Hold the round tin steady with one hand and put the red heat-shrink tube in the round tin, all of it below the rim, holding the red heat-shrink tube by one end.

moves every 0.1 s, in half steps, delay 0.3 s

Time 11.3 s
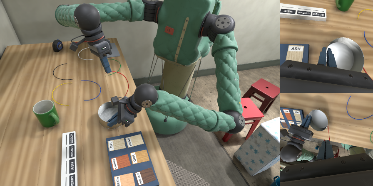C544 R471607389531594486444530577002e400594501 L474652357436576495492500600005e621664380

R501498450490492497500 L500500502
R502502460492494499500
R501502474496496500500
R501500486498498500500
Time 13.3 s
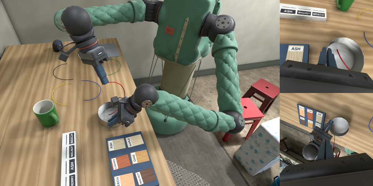C544 R472604368536591479436540566002e407595489 L474652357436576495492500600005e621664380

hold
R502502498500498500500
R505510494500496498500
R505524488500494498500
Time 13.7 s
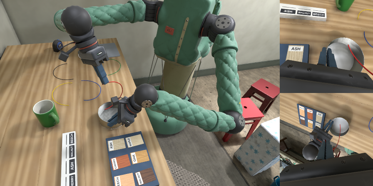C544 R472603368536591479436540566002e407595489 L474652357436577495492500600005e621664380

R506536484502492498500
R506548483502490498500
R502554484502488498500
R489552491502486498500
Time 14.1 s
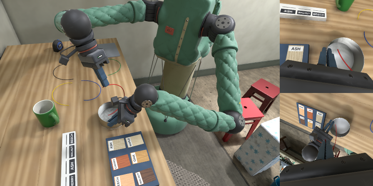C544 R473607365538591481434540564002e409598487 L474652357436577495492500600005e621664380

R480550500502484498500
R467542511502486500500
R456536520502488502500
R453532523500488504500
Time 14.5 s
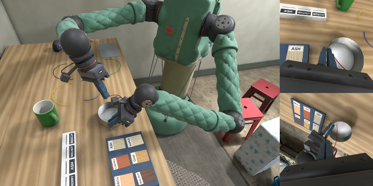C544 R472619362541590487429540558002e410604485 L474652357436577495492500600005e621664380

R460534522500484504500
R476542518501478506500
R495550512501472508500
R513550509499468510500
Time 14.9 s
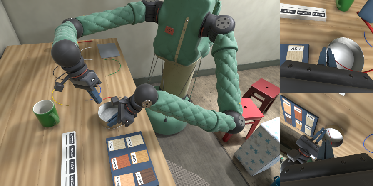C544 R463628366540591492423539550002e407608489 L474652357436577495492500600005e621664380

R523544510499468510500 L502500500
R527546509497468512500
R527548507495470512500
R523548506495474510500 L500500502
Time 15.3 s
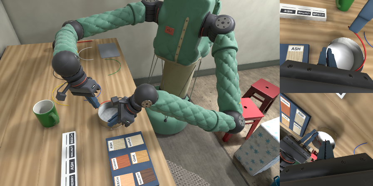C544 R462639368536593500412534532002e409611487 L474652357436577495492500600005e621664380

R520546504495480508500
R514540501495486506500
R510532501495490506500
R506518503496494504500
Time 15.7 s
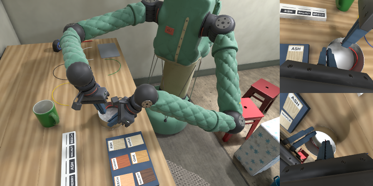C544 R468650369528596504404527512002e411615485 L474652357436576495492500600005e621664380

R506510503
hold
hold
hold
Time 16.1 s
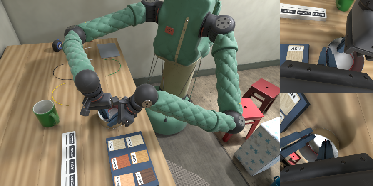C544 R470657369524597503403524504002e411617485 L474652357436576495492500600005e621664380

R502496502500500500510
R502498502500500500508
R502498502
R502496502
R502492502
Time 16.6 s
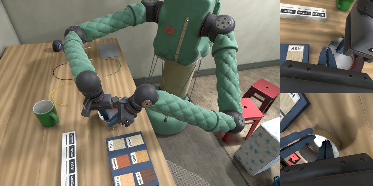C544 R470657369524597503403524505007e411617485 L474652357436576495492500600005e621664380

R502490502
R500486502
R498484502
R498488502
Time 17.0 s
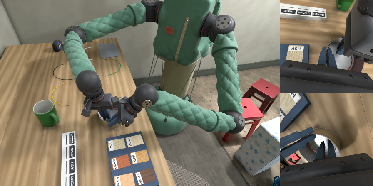C544 R470656369524597503403524505009e411617485 L474652357436576495492500600005e621664380

hold
hold
R500486500
R498472500498500500503
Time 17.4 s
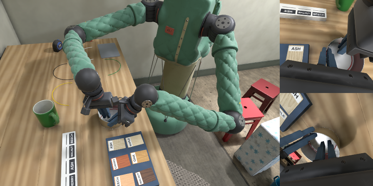C544 R470654369524597503403524505009e411616485 L474652357436576495492500600005e621664380

R496450502498500502500
R492432503496502504520 L500500502500500500515
R487426511485508509500
R479428524476512516518
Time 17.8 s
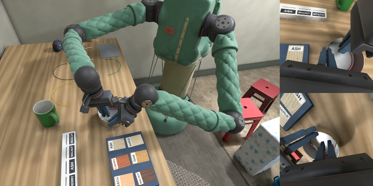C544 R469649369524597502403524504013e411613485 L474652357436577495492500600005e621664380

R478438542472514519500
R478444556472516519517 L502492504
R481454564472516519500 L508478505
R483460565472516519504 L516462502500498498518
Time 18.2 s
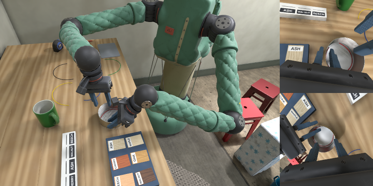C544 R465634374513598486402515509048e404605493 L474652357436577495492500600020e621664380

R488468559476512516500e472484557 L532440503501494492500
R489474551480510514500 L548422505501488486529
R492482539487508511500 L558414504502482480500
R498488524491506505500 L560420504504480476512
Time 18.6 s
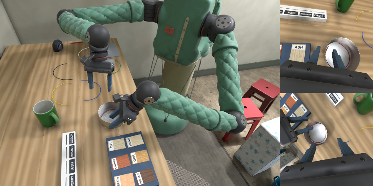C544 R462626387497594465402504518069e396600509 L478645357438578494490500599038e622660378

R501494510 L548440503504484478500e486454482
L532460501503490486500
L516478502501494492500
L506492503
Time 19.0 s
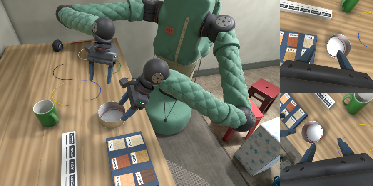C544 R461624393491590458403500523069e393599515 L490629358451587488477500597070e622647373

R500496502
hold
hold
hold
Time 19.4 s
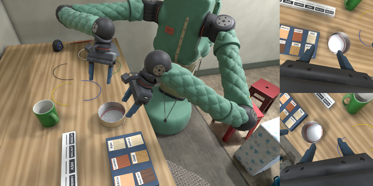C544 R460624392491591459403501523069e393599515 L491626358455588487474500597070e622645372

hold
R504496500 L502496500
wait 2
R500498502
hold
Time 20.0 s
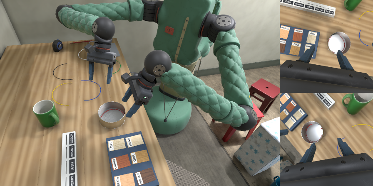C544 R461624392491591459403501523069e394599515 L492626358455588487474500597070e622645372

hold
hold
hold
hold
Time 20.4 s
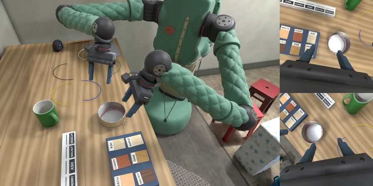C544 R460624392491591459403501523069e393599515 L492626358455588487474500597070e622645372

hold
hold
hold
hold
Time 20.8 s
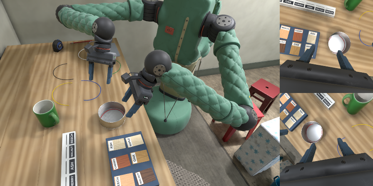C544 R460624392491591459403501523069e393599515 L492626358455588487474500597070e622645372

done
